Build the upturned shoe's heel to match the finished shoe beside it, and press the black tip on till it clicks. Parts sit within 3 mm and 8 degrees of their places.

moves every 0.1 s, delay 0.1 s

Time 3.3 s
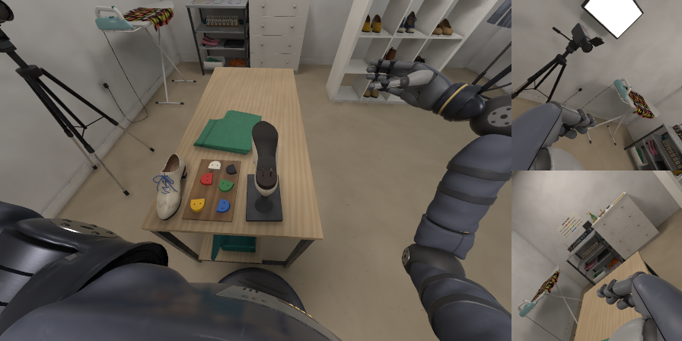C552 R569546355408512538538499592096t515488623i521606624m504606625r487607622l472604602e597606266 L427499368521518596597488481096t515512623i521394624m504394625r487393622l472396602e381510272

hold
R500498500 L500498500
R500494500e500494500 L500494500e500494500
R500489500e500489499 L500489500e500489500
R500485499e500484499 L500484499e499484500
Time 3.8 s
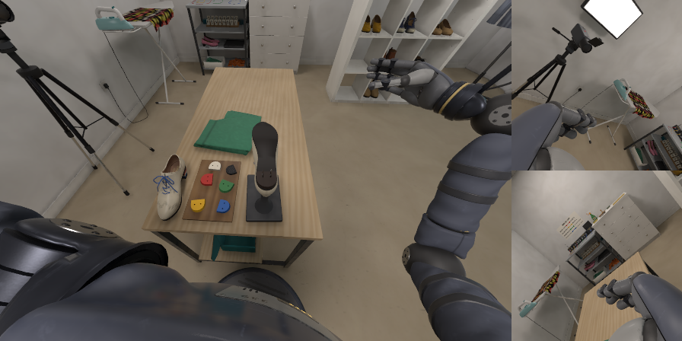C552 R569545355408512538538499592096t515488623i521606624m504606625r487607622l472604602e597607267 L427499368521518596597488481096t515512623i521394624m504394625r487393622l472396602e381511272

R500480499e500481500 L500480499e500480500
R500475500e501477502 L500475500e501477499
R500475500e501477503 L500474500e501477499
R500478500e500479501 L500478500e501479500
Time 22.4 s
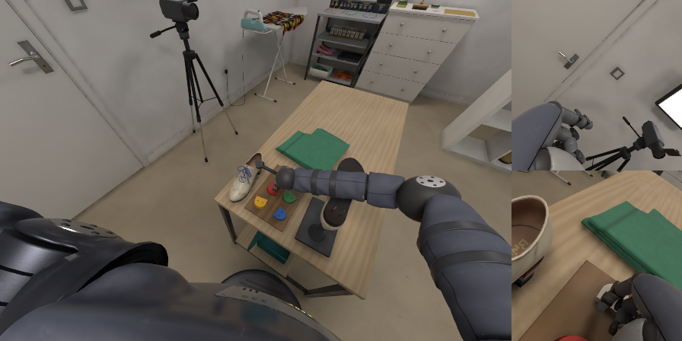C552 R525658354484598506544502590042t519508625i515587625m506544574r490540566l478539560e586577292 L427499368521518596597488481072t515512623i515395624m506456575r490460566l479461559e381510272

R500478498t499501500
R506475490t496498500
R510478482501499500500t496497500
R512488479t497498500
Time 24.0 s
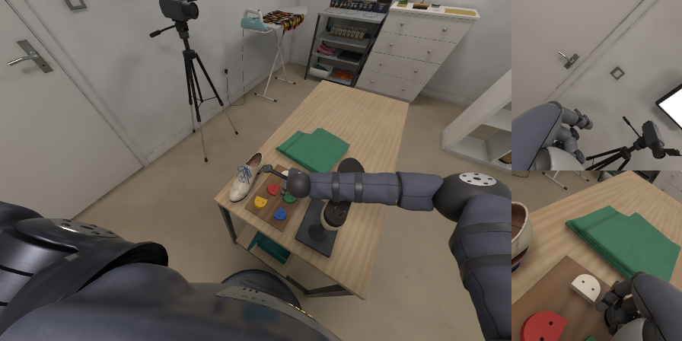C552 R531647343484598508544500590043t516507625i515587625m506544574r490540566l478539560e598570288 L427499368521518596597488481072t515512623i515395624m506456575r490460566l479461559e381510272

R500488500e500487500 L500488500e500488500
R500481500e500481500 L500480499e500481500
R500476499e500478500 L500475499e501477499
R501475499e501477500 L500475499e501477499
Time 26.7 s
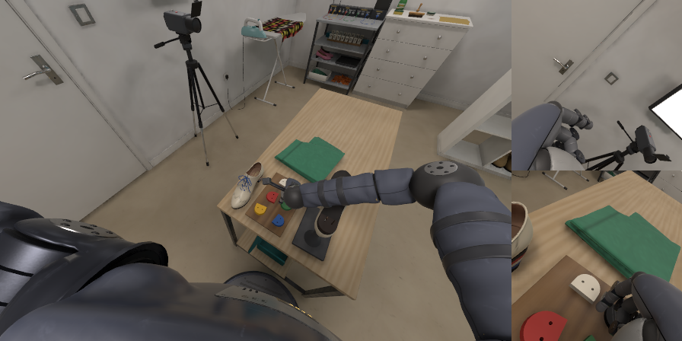C552 R532664343484598508544500590043t516507625i515587625m506544574r490540566l478539560e588568294 L427499368521518596597488481072t515512623i515395624m506456575r490460566l479461559e381510272

R490506504e493513500
R485510507e492524497
R482514509e490531494
R485517508e489531493
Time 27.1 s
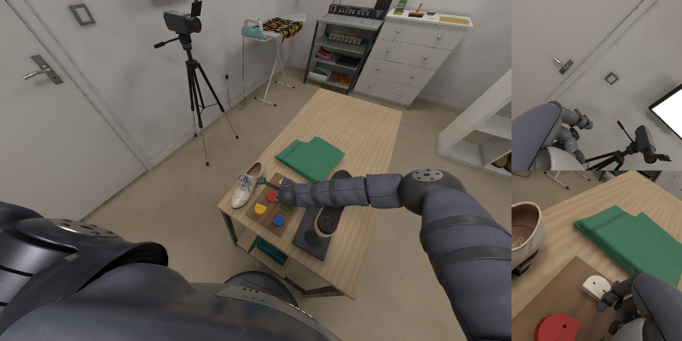C552 R525668346484598507544500590043t516507625i515587625m506544574r490540566l478539560e584577292 L427499368521518596597488481072t515512623i515395624m506456575r490460566l479461559e381510272

R490518505e491528492
R494516502e493522493
R497513501e495516494
R499510501e497512495
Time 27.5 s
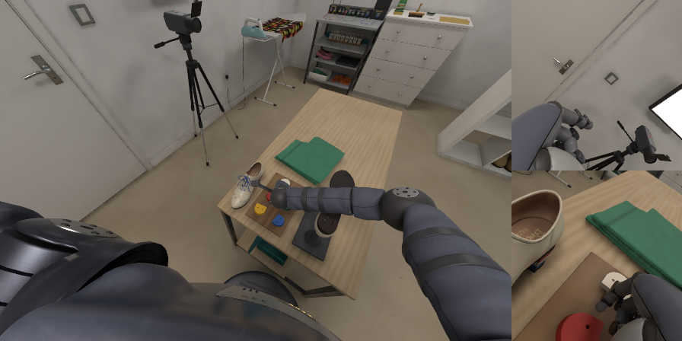C552 R522675348484598507544500590043t516507625i515587625m506544574r490540566l478539560e581586290 L427499368521518596597488481072t515512623i515395624m506456575r490460566l479461559e381510272

R500507500e499510495
Re500506497
hold
hold
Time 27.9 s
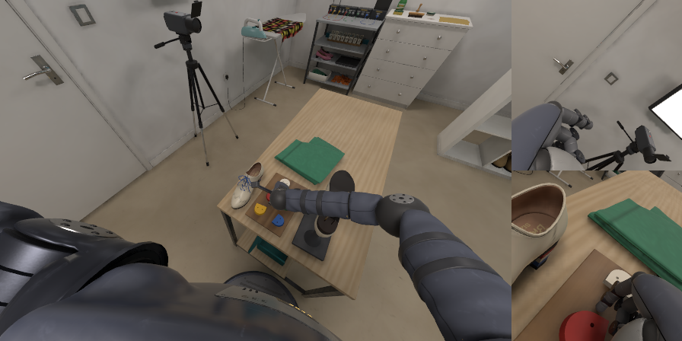C552 R522677348484598507544500590043t515507625i515587625m506544574r490540566l478539560e581590288 L427499368521518596597488481072t515512623i515395624m506456575r490460566l479461559e381510272

hold
Rt500499499
Ri500499500
Rt500504500i500495500
Rt500506500
hold
Ri500495500
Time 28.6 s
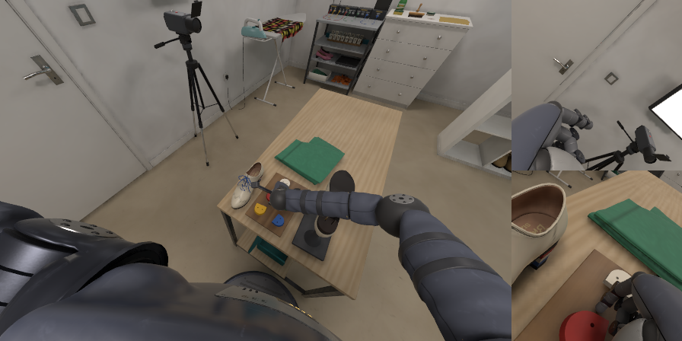C552 R522677348484598508544500590040t515509624i515584625m506544574r490540566l478539560e581590288 L427499368521518596597488481072t515512623i515395624m506456575r490460566l479461559e381510272

R501501500t500505500i500495500
Rt500505500
Ri500495500
Rt500504500i500495500
Rt500505500i500495500
Ri500495500
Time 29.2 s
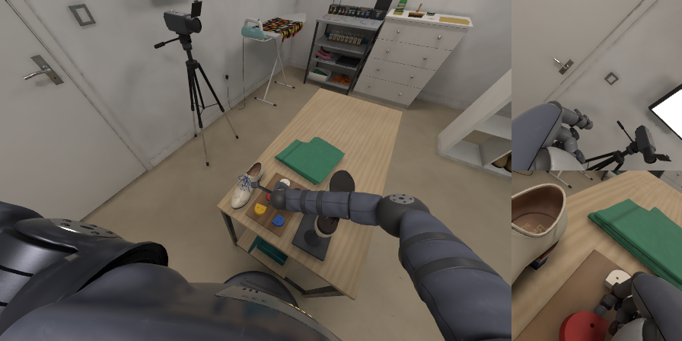C552 R522677348484598508544500590033t515513624i515579626m506544574r490540566l478539560e581590288 L427499368521518596597488481072t515512623i515395624m506456575r490460566l479461559e381510272

Rt500504500i500495500
Rt500503500i501497500
Rt500508500i501491499m500500498r500500498l500500498
Rt501514499i502486498m500500497r500500497l501500497
R501500499t500515498i501486498m500500497r500500497
R501497500t501516498i501485498m500500497r500500497l501501497
R501493500m500500497r500500497
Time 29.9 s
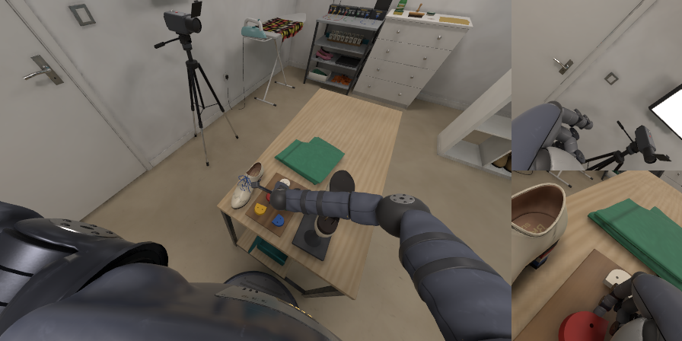C552 R522677348484598508544500590031t515515624i515578625m506544571r490540563l479539557e581590288 L427499368521518596597488481072t515512623i515395624m506456575r490460566l479461559e381510272

R500491500m500500497r500500497l500500498
R501484499500498500500m500500497r500500497l500500498
R502473499500494500500
R503462498500489500500m500500497r500501497l500501498e522471504
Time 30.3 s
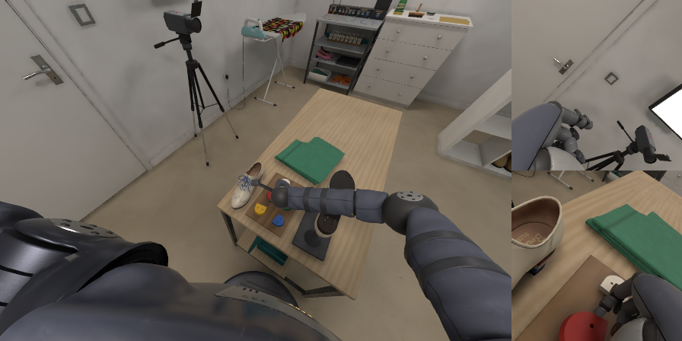C552 R522669347484598507540500592031t515515624i515577626m506544567r490540559l479540554e585585289 L427499368521518596597488481072t515512623i515395624m506456575r490460566l479461559e381510272

R504455497500485500500e525463504
R505453497500483500500m500500497l500501498e525462501
R506455496499483500500e525464497
R506457495499483500500m500501498r500501499l500501499e523465495
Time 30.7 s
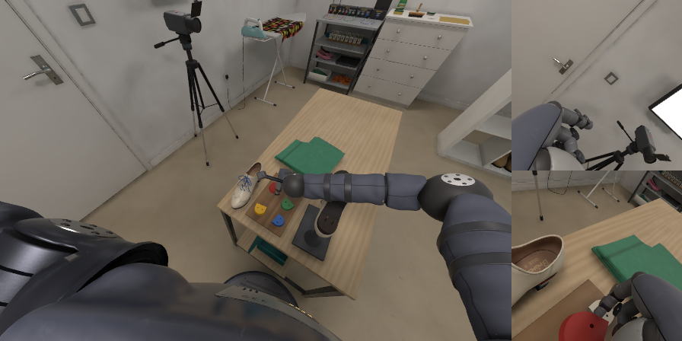C552 R524651346483598504520500598031t515515624i515577626m506544564r490541557l478541552e594573290 L427499368521518596597488481072t515512623i515395624m506456575r490460566l479461559e381510272

R507459495500483500500e522463493
R509461495500483500500e521462491
R510463494500483500500r499502499e520463489
R511464492500483500500
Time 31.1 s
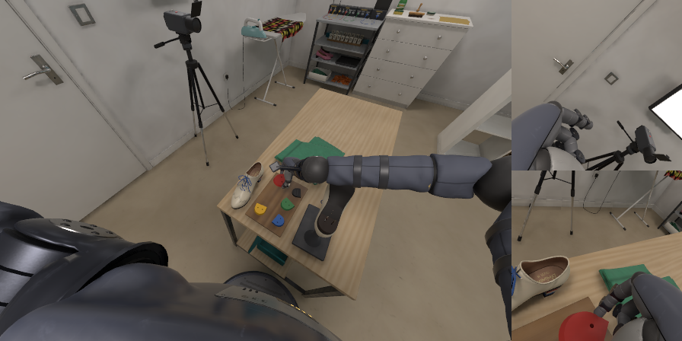C552 R528631343483599499490500600031t515515624i515577626m506545563r490542556l478542551e606553285 L427499368521518596597488481072t515512623i515395624m506456575r490460566l479461559e381510272

R512464491500483501500
R514466490499483500500
R516467489499483500500
R518470487500482500500e513466478
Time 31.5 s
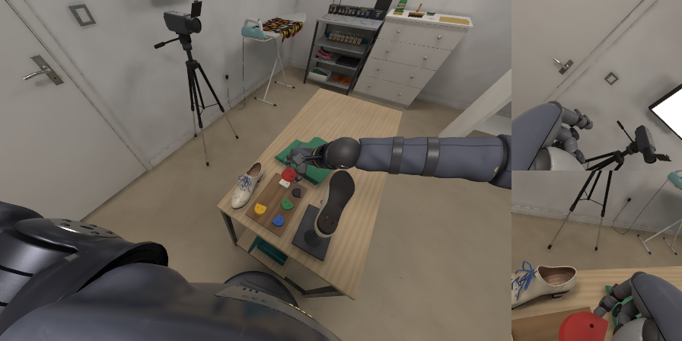C552 R534616338484598494465500594031t515515624i515577626m506545562r490543556l478542551e613538277 L427500368521518596597488481072t515512623i515395624m506456575r490460566l479461559e381510272

R521472485500482500500
R523476482499483500500
R526481478499483500500
R529488475500482500500
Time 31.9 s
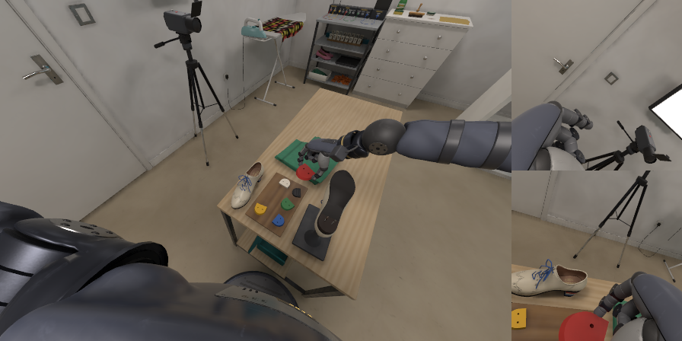C552 R543606332486599490445500583031t515515624i515577626m506545562r490543556l478542551e619530269 L427499368521518596597488481072t515512623i515395624m506456575r490460566l479461559e381510272

R530495472500482500500
R530504469499483500500
R530513468499483500500e518520469
R525518471500484500500
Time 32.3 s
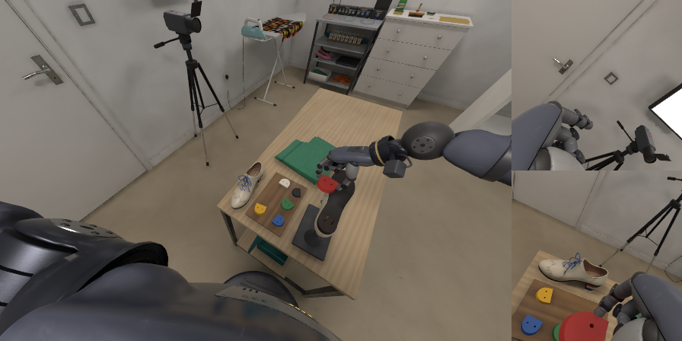C552 R558606317489598487423500564031t515515624i515577626m506545562r490543556l478542551e632540250 L427499368521518596597488481072t515512623i515395624m506456575r490460566l479461559e381510272

R518518476500487500500 L500500500
R512516482499491499500
R508512488499494499500
R504507494
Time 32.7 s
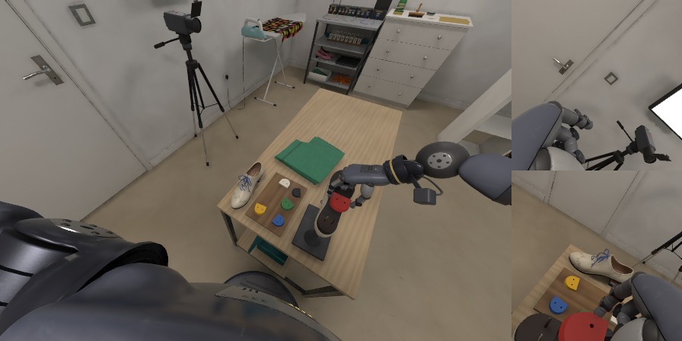C552 R564612309491598485415500552031t515515624i515577626m506545562r490543556l478542551e635545245 L427499368521518596597488481072t515512623i515395624m506456575r490460566l479461559e381510272

R501503498500499500500
R500500500
hold
hold
hold
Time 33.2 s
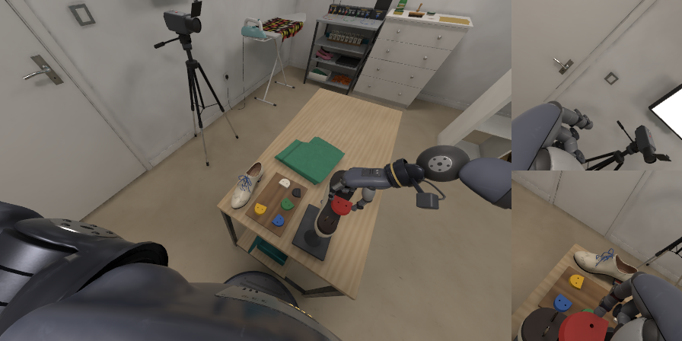C552 R565614309491598485414500550031t515515624i515577626m506545562r490543556l478542551e635546243 L427499368521518596597488481072t515512623i515395624m506456575r490460566l479461559e381510272

R500500500
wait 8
R497500496
R494500493
R491501490
R489502488500499501500
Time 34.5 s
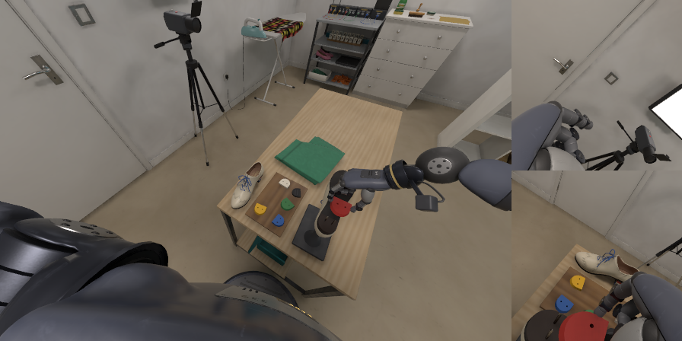C552 R563614306491598485414500550031t515515624i515577626m506545562r490543556l478542551e635546243 L427499368521518596597488481072t515512623i515395624m506456575r490460566l479461559e381510272

R490503488
R491504489e500497499
R493504492
R496505495
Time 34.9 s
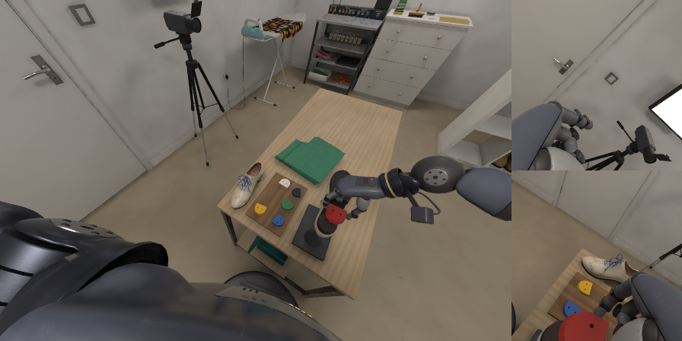C552 R559615301491598485413499550031t515515624i515577626m506545562r490543556l478542551e636546242 L427499368521518596597488481072t515512623i515395624m506456575r490460566l479461559e381510272

R497506497
R499505499
R500504499
R500504500
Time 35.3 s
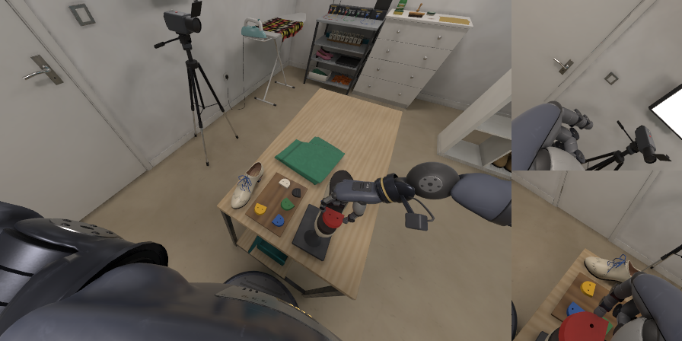C552 R558617300491598485413499550031t515515624i515577626m506545562r490543556l478542551e636547242 L427499368521518596597488481072t515512623i515395624m506456575r490460566l479461559e381510272

R500504500
R500503500
R500502500
R500502500
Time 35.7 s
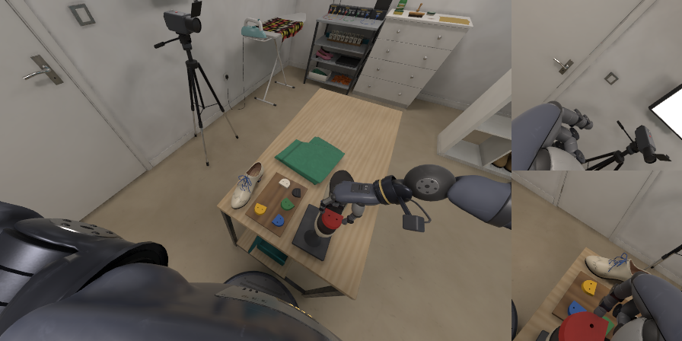C552 R558619300490598485413499550031t515515624i515577626m506545562r490543556l478542551e636547243 L427499368521518596597488481072t515512623i515395624m506456575r490460566l479461559e381510272

R500502500
hold
hold
hold
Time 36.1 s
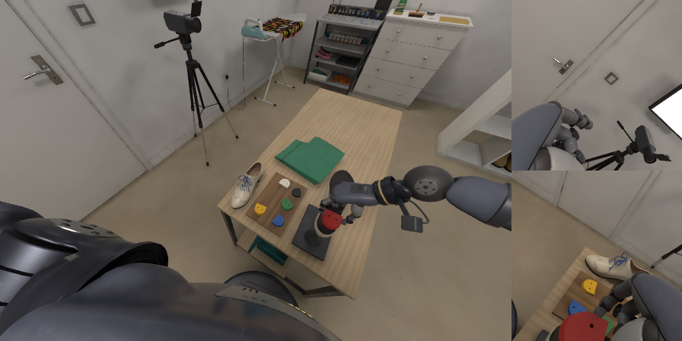C552 R558620300490598485413499550031t515515624i515577626m506545562r490543556l478542551e635548243 L427499368521518596597488481072t515512623i515395624m506456575r490460566l479461559e381510272

R500502500
R500505500
R500507500
R500508500
R500509499
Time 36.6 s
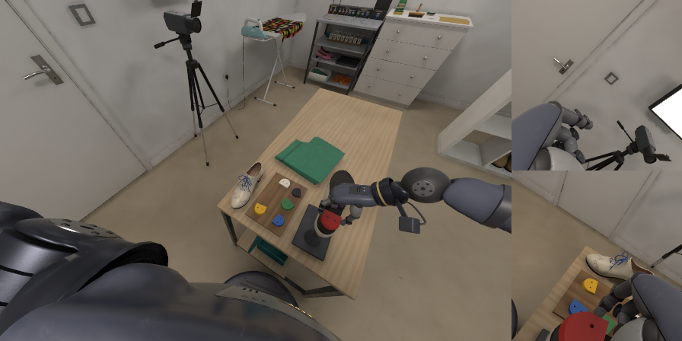C552 R558622300490598485413499550031t515515624i515577626m506545562r490543556l478542551e635549244 L427499368521518596597488481072t515512623i515395624m506456575r490460566l479461559e381510272

R500509499
R500508500
R500506501
R500504500
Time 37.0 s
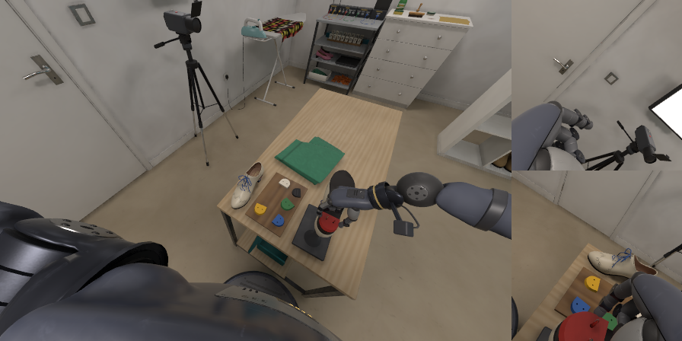C552 R558626300490598485413499550031t515515624i515577626m506545562r490543556l478542551e635550244 L427499368521518596597488481072t515512623i515395624m506456575r490460566l479461559e381510272

R500503500
hold
hold
hold
hold
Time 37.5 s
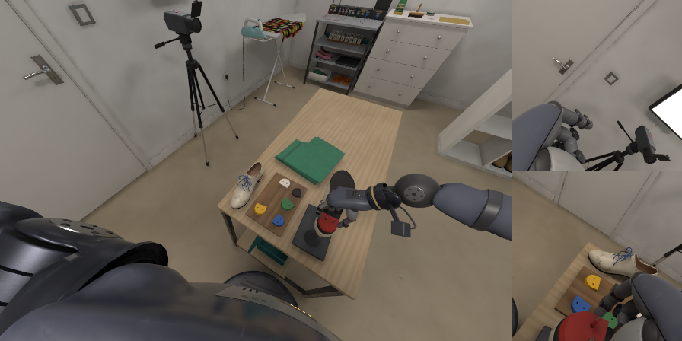C552 R558627301491598485413499550032t515514625i515578626m506545562r490543556l478542551e635551245 L427499368521518596597488481072t515512623i515395624m506456575r490460566l479461559e381510272

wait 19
Rt501510499i501490499
Rt500502500i500498500
R500500500t500499500i500501500
R500498500t500498500i500502500
R500494500t500497500i500503500
R500488499t500495500i500506500m500500501r500499501l500500501
R501478499t500494500i500507500m500499505r500498504l501498503e500489496
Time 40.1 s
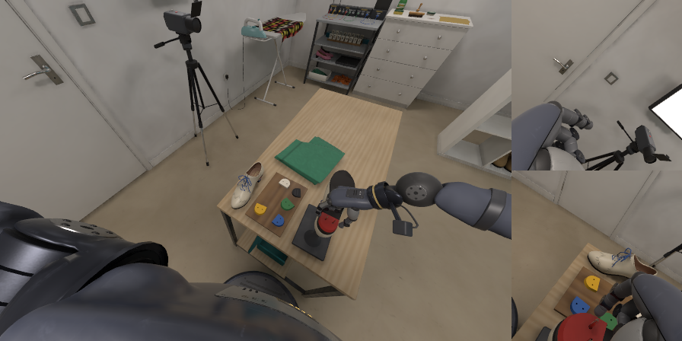C552 R557625300490598485413499550036t515511625i515581626m506545563r490543556l478542551e635550244 L427499368521518596597488481072t515512623i515395624m506456575r490460566l479461559e381510272

R502468498t500496500m500499506r500499503l501497504e501486492
R508462492m500500506r500499506l500499504e505487479
R517460485m500500506l500500503e506490468
R523463479m500500505r500500502l500500503e507494459
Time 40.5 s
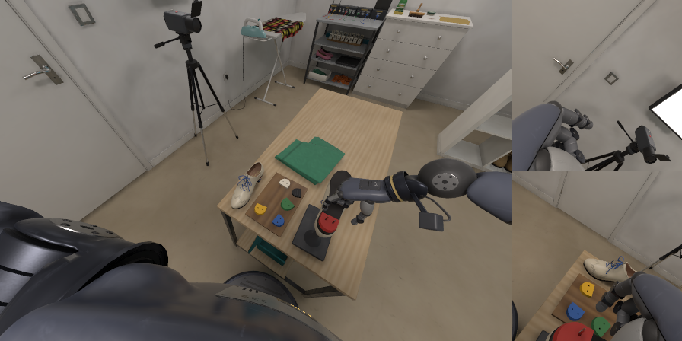C552 R562608297491598485413499550044t515507625i515587626m506544570r490541562l478540556e637544234 L427499368521518596597488481072t515512623i515395624m506456575r490460566l479461559e381510272

R526466475m500500504r500500502
R528468474m500500502r500500502l501500502
R528471474
R524476478r500500502l501500501
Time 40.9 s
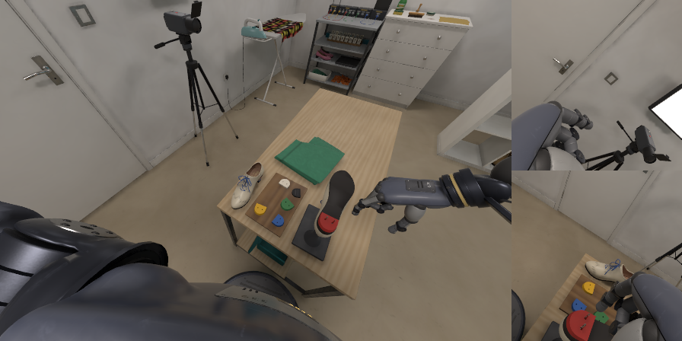C552 R572596287490598486413499550044t515506625i515587626m506544574r490541564l478540558e639545219 L427500368521518596597488481072t515512623i515395624m506456575r490460566l479461559e380510272

R519482482
R514488488r500499501l500499501
R510492492
hold
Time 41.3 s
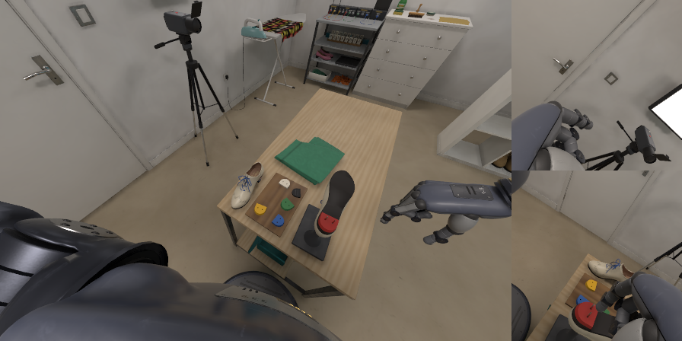C552 R580588280490598485413499550044t515506625i515587626m506544574r490540566l478539560e638548205 L427500368521518596597488481072t515512623i515395624m506456575r490460566l479461559e381510272

R501499499
hold
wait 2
L500501500500500499500
L499505503499501497500
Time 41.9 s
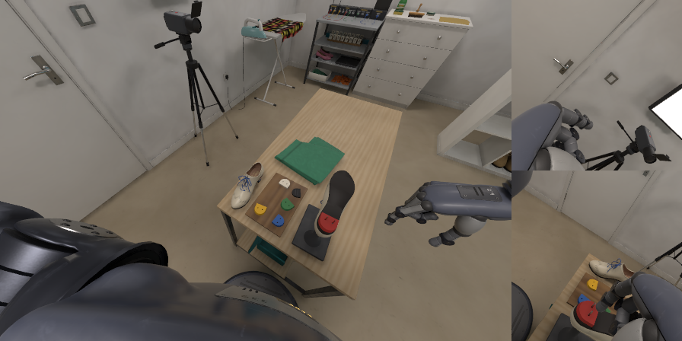C552 R581588279490598485413499550044t515506625i515587626m506544574r490540566l478539560e638548205 L427500368521518596597487481072t515512623i515395624m506456575r490460566l479461559e381510272

L498512506497502493500
L498520509495502488500e497508502
L498527512494502483500e496509501
L499533513493503478500e493515504
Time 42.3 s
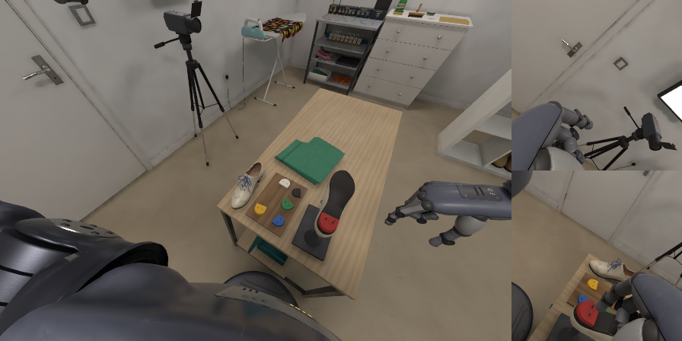C552 R581587279490598485413499550044t515506625i515587626m506544574r490540566l478539560e638548205 L427506371526520594594473480072t515512623i515395624m506456575r490460566l479461559e379512273

L501539514491503474500e492519506
L503544514489503469500e492522507
L507549514488502464500e492526508
L512553513486500459500e492529509
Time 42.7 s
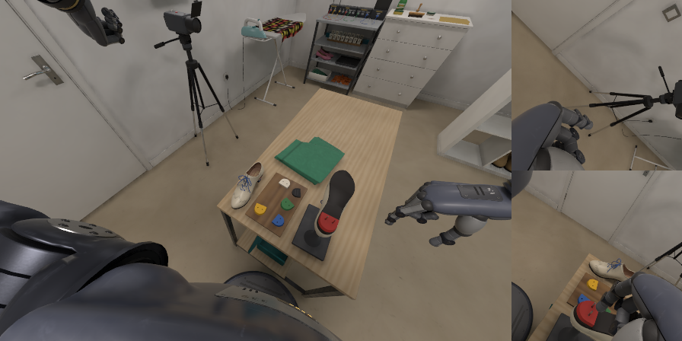C552 R581587280490598485413499550044t515506625i515587626m506544574r490540566l478539560e638548205 L429527378540518590567427484072t515512623i515395624m506456575r490460566l479461559e375524277

L516555512483498455500e493532510
L521554511481496451500e494535511
L525554509478493448500e496537512
L529552508475490445500e499540514
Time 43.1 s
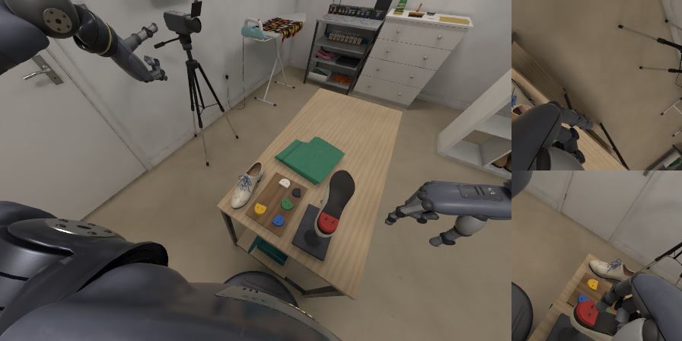C552 R581587280490598485413499550044t515506625i515587626m506544574r490540566l478539560e638548205 L438551383544510589498401512072t515512623i515395624m506456575r490460566l479461559e373539282

L532550508472487442500e501543515
L534548509467485441500e503545515
L535547510463483441500e508545516
L536547511459481442500e512546516
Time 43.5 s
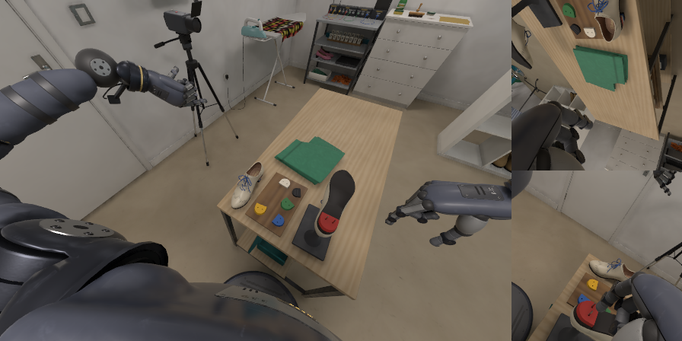C552 R581587280490598485413499550044t515506625i515587626m506544574r490540566l478539560e638548205 L451571386536517592426444539072t515512623i515395624m506456575r490460566l479461559e373553286

L536550512455479443500e515549514
L538554512451478444500e520547516
L540559512447477446500e524545516
L543564511445476450500e529544517
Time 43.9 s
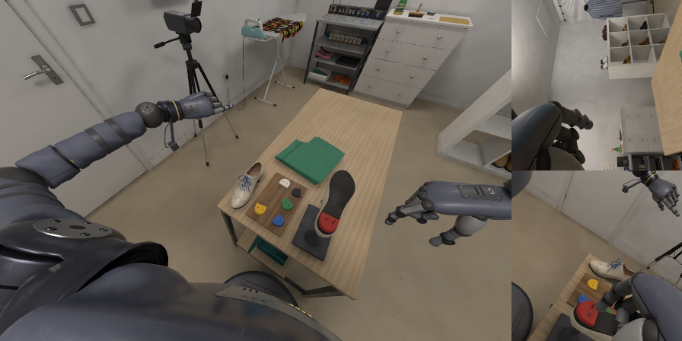C552 R581587279491598485413499550044t515506625i515587626m506544574r490540566l478539560e638548205 L467595391535551579411545511072t515512623i515395624m506456575r490460566l479461559e380574293

L548571507443475454500
L555575501442474459500
L562575494444474466500
L566571487448476475500e550526524
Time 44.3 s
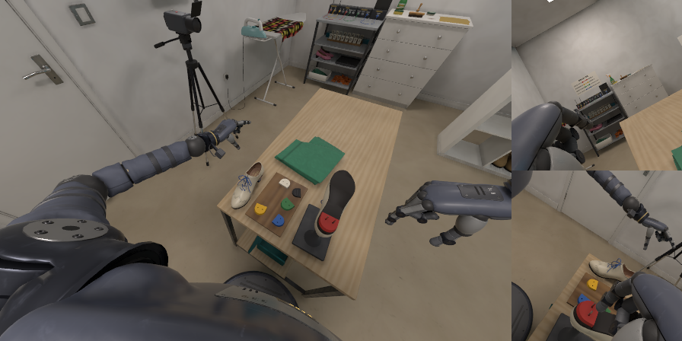C552 R581587279491598485413499550044t515506625i515587626m506544574r490540566l478539560e638548205 L491628392557573539467563430072t515512623i515395624m506456575r490460566l479461559e395592302

L567563480453477484500e553516527
L563553474458478491500e554508528
L557546470463480498500e554501527
L548539468469481504500e554495525
